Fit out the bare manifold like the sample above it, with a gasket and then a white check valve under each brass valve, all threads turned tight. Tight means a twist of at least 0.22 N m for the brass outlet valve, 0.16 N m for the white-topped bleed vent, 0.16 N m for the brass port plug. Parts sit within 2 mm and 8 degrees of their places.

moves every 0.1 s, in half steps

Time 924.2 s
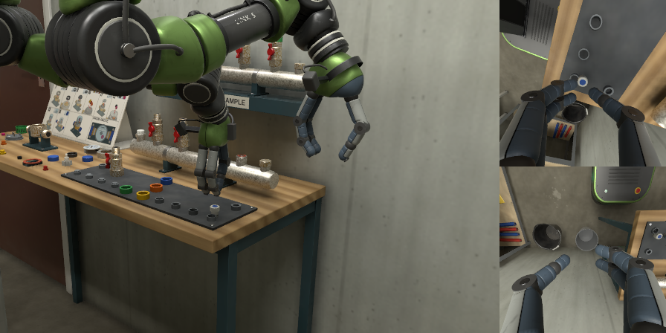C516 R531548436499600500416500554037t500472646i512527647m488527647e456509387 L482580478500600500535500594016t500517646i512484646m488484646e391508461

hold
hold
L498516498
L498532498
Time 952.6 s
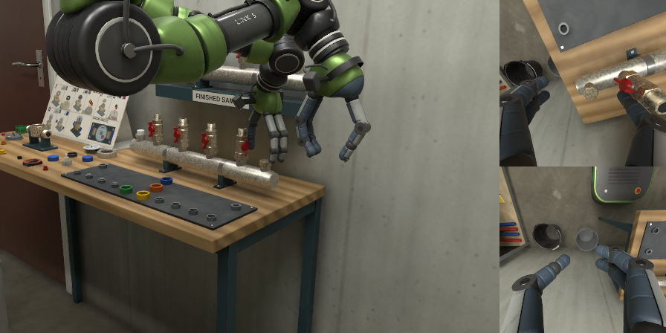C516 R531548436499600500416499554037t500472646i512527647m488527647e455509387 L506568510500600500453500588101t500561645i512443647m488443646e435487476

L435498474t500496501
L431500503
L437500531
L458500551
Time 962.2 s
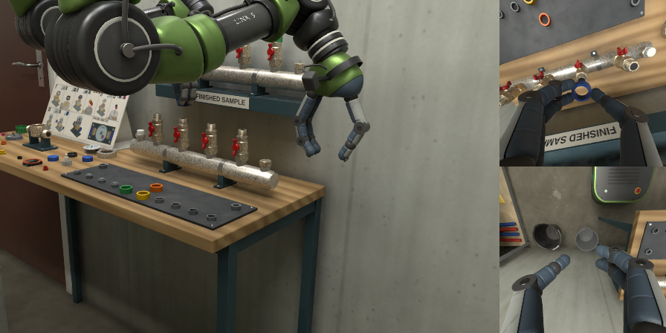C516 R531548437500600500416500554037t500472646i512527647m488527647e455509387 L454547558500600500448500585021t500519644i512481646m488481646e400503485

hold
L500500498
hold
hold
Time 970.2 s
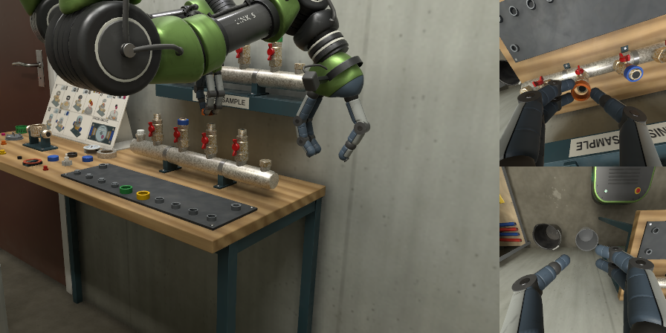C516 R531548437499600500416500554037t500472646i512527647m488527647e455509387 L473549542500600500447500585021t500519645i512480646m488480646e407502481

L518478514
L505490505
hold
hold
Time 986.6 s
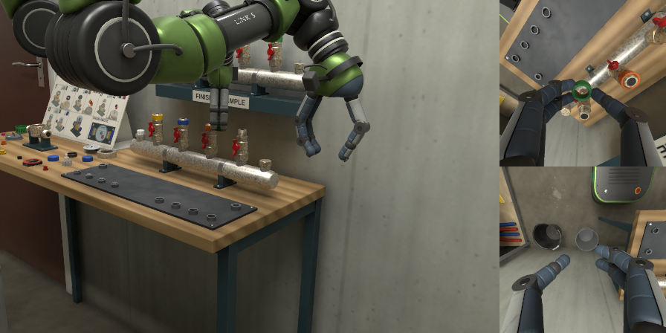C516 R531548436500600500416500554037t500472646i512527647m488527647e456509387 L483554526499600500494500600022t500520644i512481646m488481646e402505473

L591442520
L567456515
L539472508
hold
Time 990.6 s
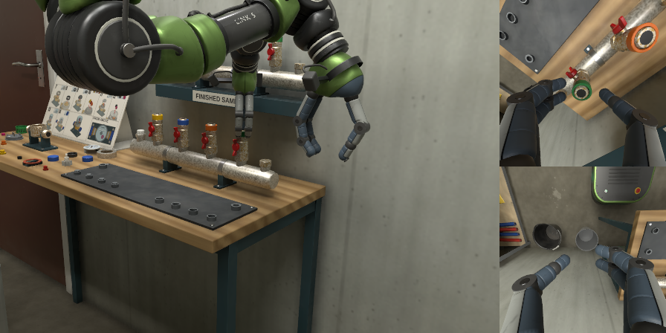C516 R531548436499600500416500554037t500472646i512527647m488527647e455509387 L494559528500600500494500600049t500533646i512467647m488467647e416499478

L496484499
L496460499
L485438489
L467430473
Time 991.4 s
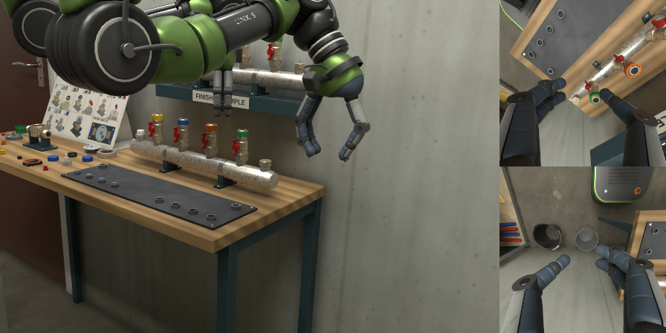C516 R531548436499600500416500554037t500472646i512527647m488527647e455509387 L481545517500600500494500600049t500534646i512467647m488467647e403505472

L411482426
L427486441
L452492462
L475496479
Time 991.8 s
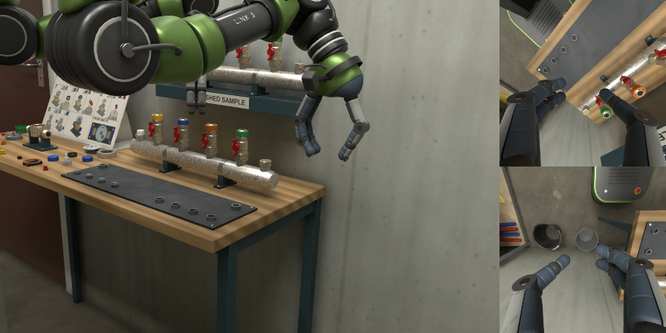C516 R531548436500600500416500554037t500472646i512527647m488527647e456509387 L469542507500600500494500600049t500534646i512467647m488467647e390508466

hold
hold
hold
hold
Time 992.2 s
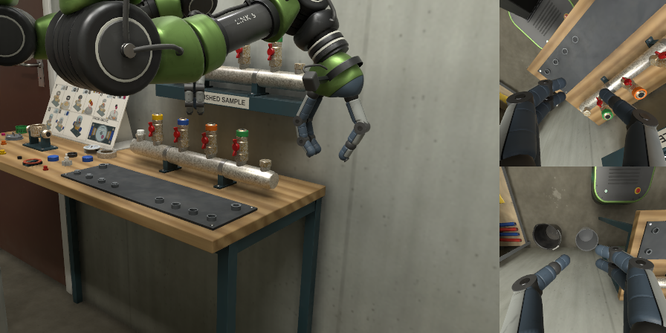C516 R531548437499600500416500554037t500472646i512527647m488527647e456509387 L469543507500600500494500600049t500534646i512467647m488467647e389508466

hold
hold
hold
hold
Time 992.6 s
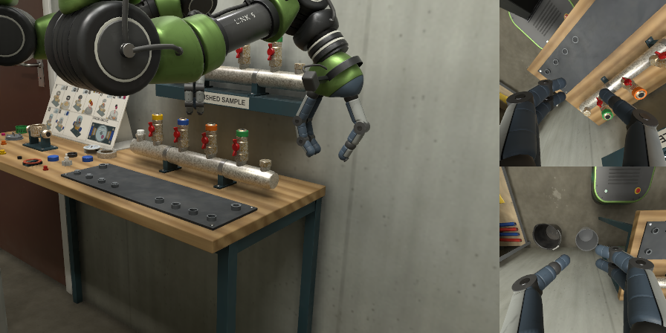C516 R531548436500600500416500554037t500472646i512527647m488527647e456509387 L469543507500600500494500600049t500534646i512467647m488467647e389508466

hold
hold
hold
hold
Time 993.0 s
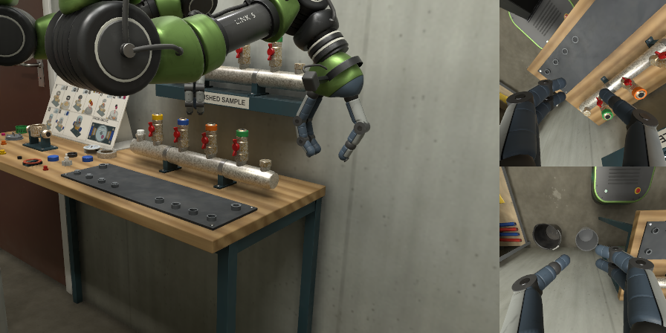C516 R531548436499600500416500554037t500472646i512527647m488527647e456509387 L469543507500600500494500600049t500534646i512467647m488467647e389508466

hold
hold
hold
hold
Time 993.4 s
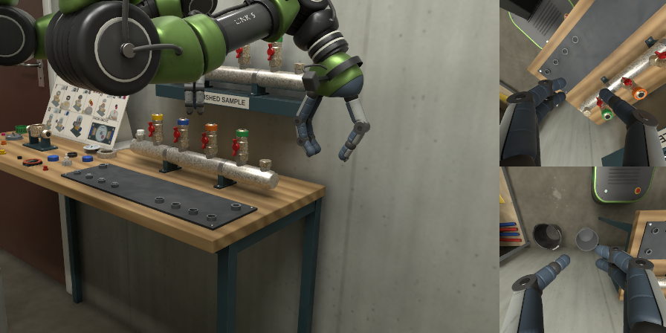C516 R531548436499600500416500554037t500472646i512527647m488527647e456509387 L469543507500600500494500600049t500534646i512467647m488467647e389508466

done
